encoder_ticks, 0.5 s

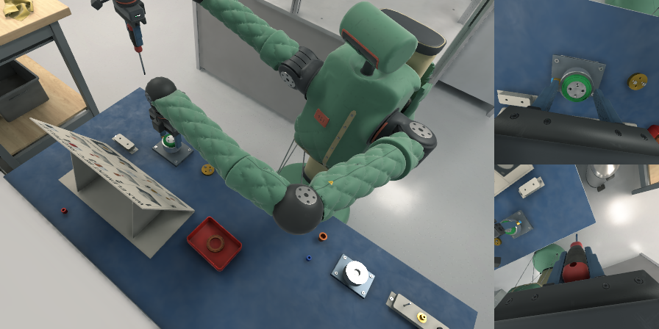R joints -21 100 52 108 110 -116 -149, 551 -595 276, 0 0 -100, -4 -100 0, 32. L joints 103 -3 -90 88 -77 90 -82, 632 -329 73, 0 0 -100, -13 99 0, 66. Torso joints 454. Base. Camera 936 282 900, -43 -36 -82, -73 68 8
1811,3188,2645,3273,3298,729,351,32,3224,2015,1029,3048,1172,3069,1115,66,454,0,0,2048

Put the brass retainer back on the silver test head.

1811,3188,2645,3273,3299,729,351,0,3235,2021,1040,3051,1182,3080,1116,66,454,0,0,2048
